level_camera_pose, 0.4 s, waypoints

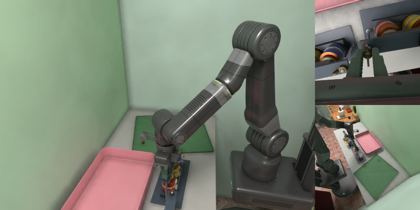R 16 625 620, 0 100 0, 35 0 94, 16. Base. Camera 795, -1 48 88, 100 3 0
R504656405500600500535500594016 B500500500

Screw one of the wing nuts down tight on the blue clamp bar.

R504656405500600500535500594000 B500501499
